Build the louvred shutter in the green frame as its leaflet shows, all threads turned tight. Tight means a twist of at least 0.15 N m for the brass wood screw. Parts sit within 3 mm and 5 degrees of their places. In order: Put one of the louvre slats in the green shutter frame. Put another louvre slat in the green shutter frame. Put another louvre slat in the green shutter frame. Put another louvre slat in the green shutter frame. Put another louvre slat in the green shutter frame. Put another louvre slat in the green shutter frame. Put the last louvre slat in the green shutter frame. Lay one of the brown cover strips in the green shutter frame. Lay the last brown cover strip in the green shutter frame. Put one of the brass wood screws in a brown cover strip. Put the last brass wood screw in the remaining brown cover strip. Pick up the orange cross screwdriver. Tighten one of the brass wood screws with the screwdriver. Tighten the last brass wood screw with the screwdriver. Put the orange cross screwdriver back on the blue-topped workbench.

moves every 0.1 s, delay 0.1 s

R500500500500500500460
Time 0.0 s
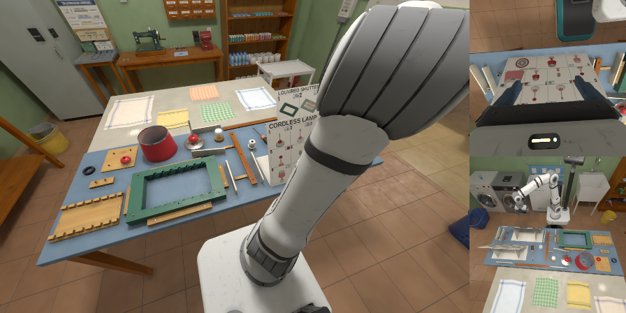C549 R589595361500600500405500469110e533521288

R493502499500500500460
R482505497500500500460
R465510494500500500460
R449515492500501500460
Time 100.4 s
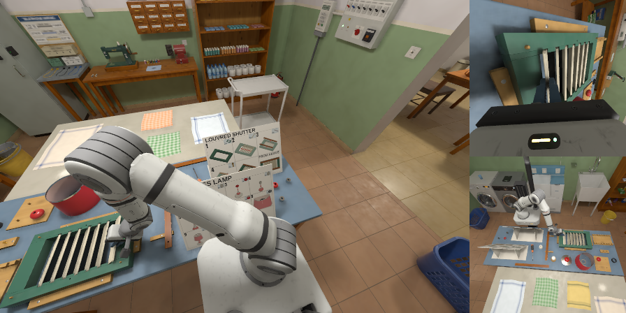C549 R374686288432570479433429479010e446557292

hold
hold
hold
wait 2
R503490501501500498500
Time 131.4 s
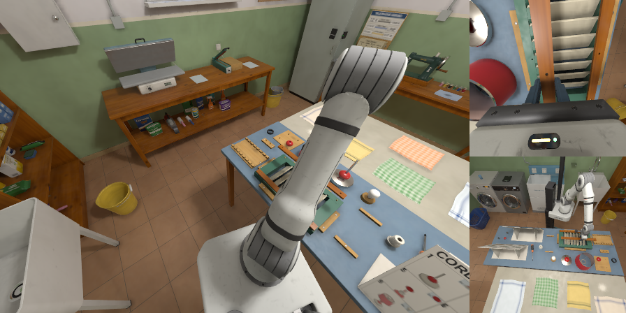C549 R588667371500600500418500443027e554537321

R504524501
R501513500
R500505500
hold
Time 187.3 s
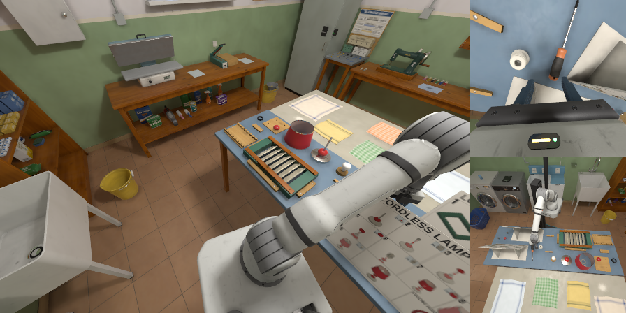C549 R665674320502598483590491458056e595558303

hold
hold
R502509494502504499504
R504520488505509498500
R506533483506512497500
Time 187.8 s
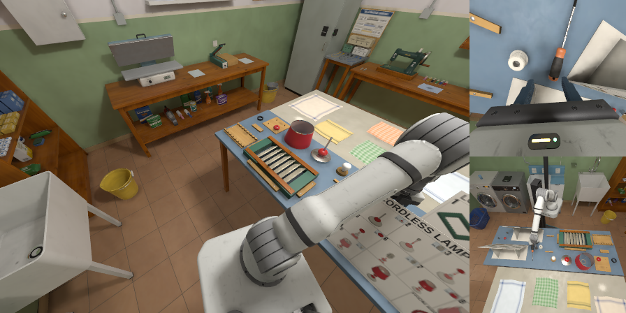C549 R666677318503599485588491453056e597559302

R507538483506512497500
R505537488504508499500
R503530492
R502524497
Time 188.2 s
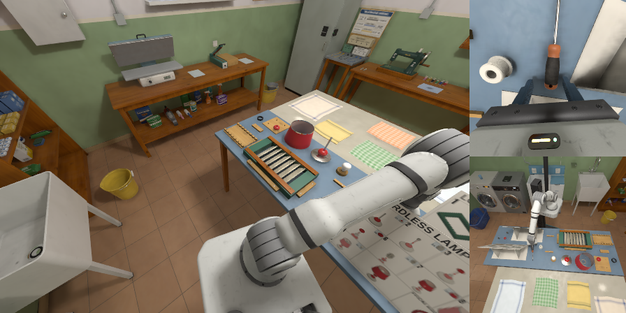C549 R668691313503600491581492443060e603566299

R501520498
R500512499
R500504499
hold
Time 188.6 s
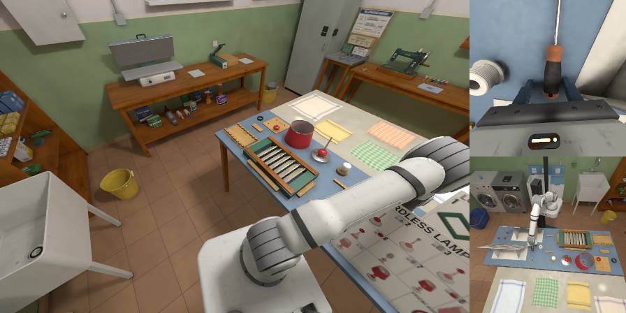C549 R668697312503600491582492443060e605569299

R500499500500500499460
R500500500500500500460
R500500500500500500460
R500500500500500500460
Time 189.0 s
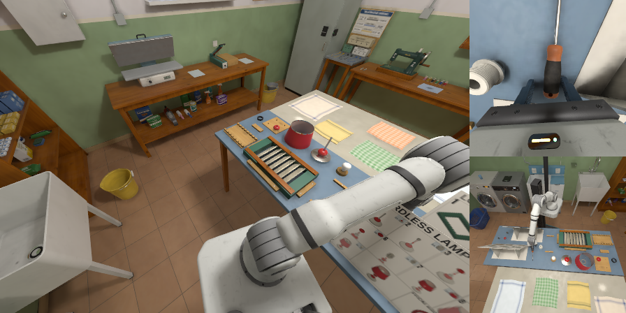C549 R668697312504599491581492443047e605569299

R500500500500500500460
R500500501500500500462
hold
hold
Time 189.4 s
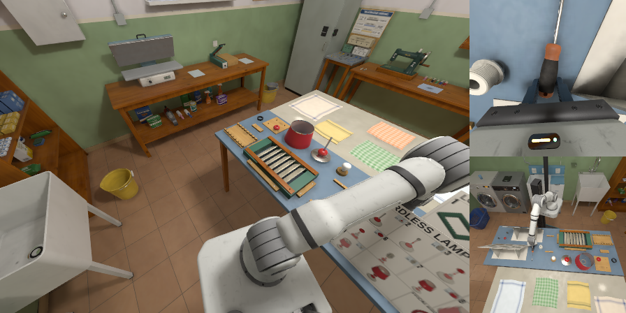C549 R668697312504599491581491443034e605569300

R500500500
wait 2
R499500500500500500510
hold
R500500500
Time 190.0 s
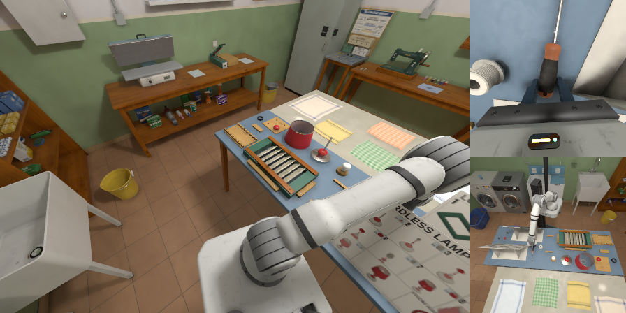C549 R668697312504599491581491443044e605569299

hold
R500500500501503500500
R500500501502510498500
R501501501502514497500
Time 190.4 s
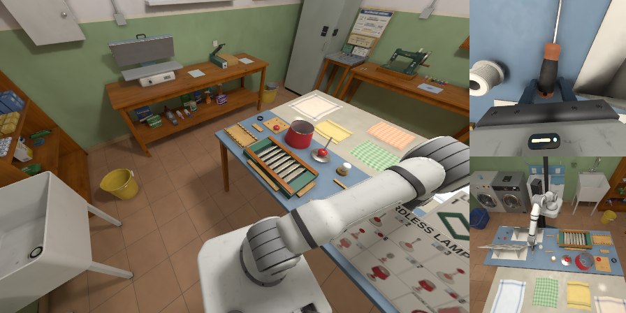C549 R668697312504600492578491438044e605569299

R501501501502515497500
R501500500502512498500
R500500500
hold
